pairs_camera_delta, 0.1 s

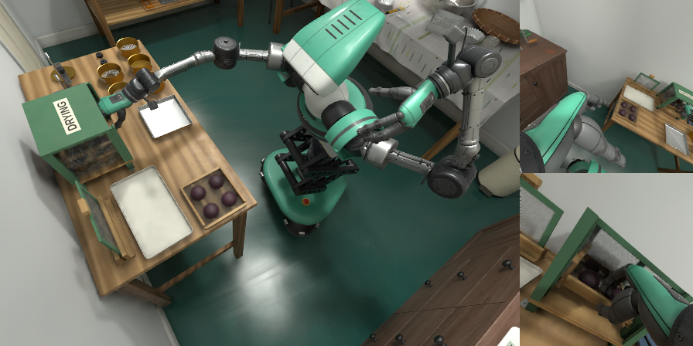R -530 -157 945, -46 66 59, -69 15 -71, 22, tips 15 28 124, 24 65 125, 7 66 125, -10 40 66, -22 39 59. L 259 -147 642, -72 -4 69, 32 -90 28, 96, tips 15 12 123, 21 -106 124, 4 -106 125, -13 -107 122, -28 -104 102. Base. Camera 891, 8 -50 -86

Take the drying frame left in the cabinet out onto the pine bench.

R: position x=+0 y=+2 z=+5 rotation rx=+0.1 ry=+0.1 rz=+0.0 grip=-1 thumb thumb_x=+0 thumb_y=+0 thumb_z=+0 middle middle_x=+0 middle_y=+0 middle_z=+0 ring ring_x=+0 ring_y=+0 ring_z=+0 little little_x=+0 little_y=+0 little_z=-1 | L: position x=+0 y=+0 z=+0 | base forward=+0 left=+0 turn_left=+0.0
